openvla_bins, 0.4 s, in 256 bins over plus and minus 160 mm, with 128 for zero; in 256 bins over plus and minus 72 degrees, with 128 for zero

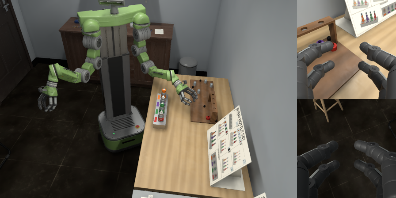R -651 60 1538, -29 95 14, -88 -33 35, 25, tips 18 -20 147, 18 20 147, -18 21 147, -18 -21 146. L 313 13 1742, 60 75 -29, -77 43 -48, 41, tips 18 28 147, 18 -29 147, -18 -28 147, -18 29 147. Base. Camera 1254, 2 -76 -65

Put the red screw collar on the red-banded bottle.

128 128 128 128 128 128 50 128 128 128 128 128 128 128 128 128 128 128 128 181 163 139 122 123 119 83 128 128 128 128 128 128 128 128 128 128 128 128 128 128 128
